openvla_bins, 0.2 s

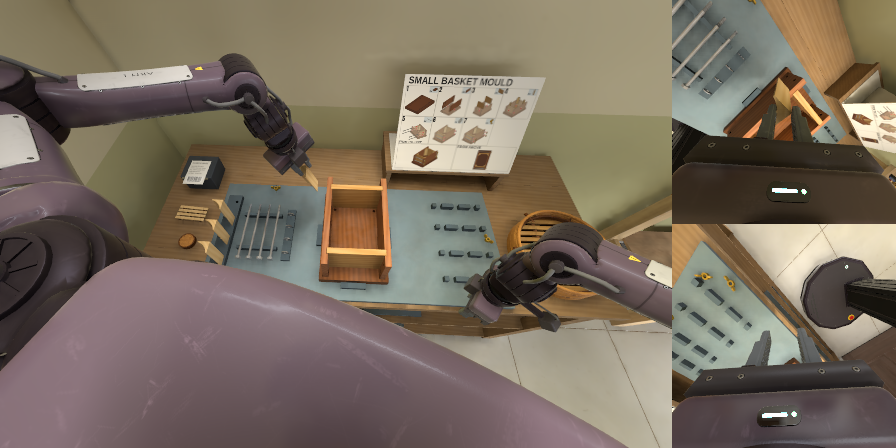R 317 192 602, 1 50 87, -64 67 -38, 38. L -89 -153 682, 22 24 95, 70 -71 2, 21. Base. Head 25 60. Camera 823, 0 -49 -87

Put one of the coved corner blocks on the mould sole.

128 128 128 128 128 128 88 170 135 124 128 128 128 1 128 128 128 128 128
